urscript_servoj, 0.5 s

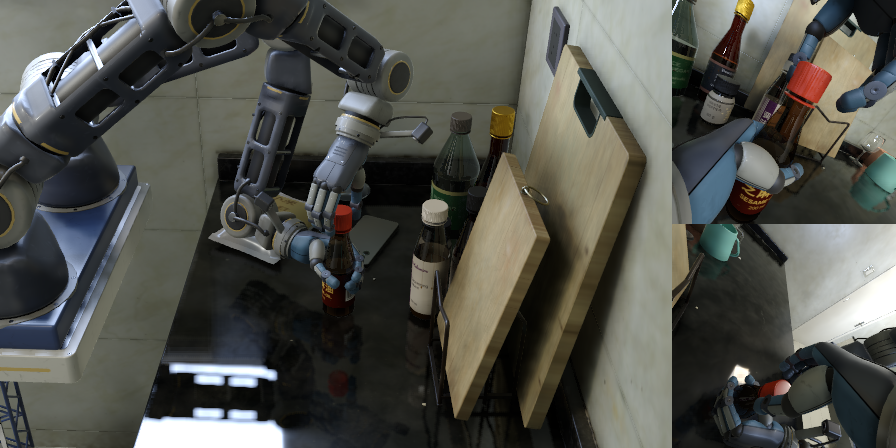R joints -10 45 26 88 149 -89 -10, 633 9 170, 0 -1 -100, -56 -83 1, 44, tips 16 10 106, 15 69 104, 3 65 106, -10 65 102. L joints 16 67 15 133 139 87 -120, 638 -11 75, 29 -94 -18, -95 -30 -2, 12, tips 13 -26 103, 18 -56 104, 3 -47 103, -10 -53 100. Torso joints 571. Camera 654 -1010 807, -2 84 -54, 100 3 1
servoj([-0.1662, 0.7783, 0.4577, 1.5386, 2.6071, -1.5586, -0.1717]) # right
rq_move(116) # right
set_thumb([0.016, 0.010, 0.106]) # right
set_index([0.015, 0.069, 0.104]) # right
set_middle([0.003, 0.065, 0.106]) # right
set_ring([-0.010, 0.065, 0.102]) # right
servoj([0.2788, 1.1646, 0.2593, 2.3217, 2.4293, 1.5223, -2.0923]) # left
rq_move(215) # left
set_thumb([0.013, -0.026, 0.103]) # left
set_index([0.018, -0.056, 0.104]) # left
set_middle([0.003, -0.047, 0.103]) # left
set_ring([-0.010, -0.053, 0.100]) # left
set_torso([0.571])

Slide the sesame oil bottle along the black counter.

servoj([-0.1626, 0.7103, 0.4998, 1.6326, 2.4721, -1.5021, -0.3348]) # right
rq_move(103) # right
set_thumb([0.013, 0.009, 0.104]) # right
set_index([0.016, 0.071, 0.105]) # right
set_middle([0.003, 0.069, 0.105]) # right
set_ring([-0.010, 0.070, 0.102]) # right
servoj([0.2771, 1.1597, 0.2581, 2.3233, 2.4319, 1.5168, -2.0932]) # left
rq_move(255) # left
set_thumb([0.015, -0.052, 0.093]) # left
set_index([0.017, -0.046, 0.101]) # left
set_middle([0.003, -0.039, 0.100]) # left
set_ring([-0.009, -0.048, 0.098]) # left
